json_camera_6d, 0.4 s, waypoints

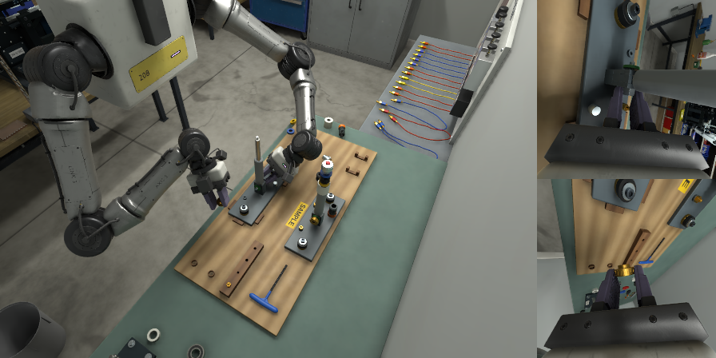R -134 61 870, 31 86 40, 95 -23 -23, 25. L -9 -5 1044, -73 55 40, -66 -71 -22, 15. Base. Camera 865, -1 -64 -77
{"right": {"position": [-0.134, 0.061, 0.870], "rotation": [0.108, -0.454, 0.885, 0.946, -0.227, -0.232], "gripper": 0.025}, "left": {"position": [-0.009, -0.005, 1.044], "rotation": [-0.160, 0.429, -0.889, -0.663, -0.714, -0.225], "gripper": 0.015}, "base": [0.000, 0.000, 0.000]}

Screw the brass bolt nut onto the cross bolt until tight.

{"right": {"position": [-0.082, 0.021, 0.899], "rotation": [0.248, -0.793, 0.556, 0.910, -0.006, -0.415], "gripper": 0.014}, "left": {"position": [-0.009, -0.006, 1.043], "rotation": [-0.159, 0.425, -0.891, -0.661, -0.716, -0.223], "gripper": 0.008}, "base": [0.000, 0.000, 0.000]}
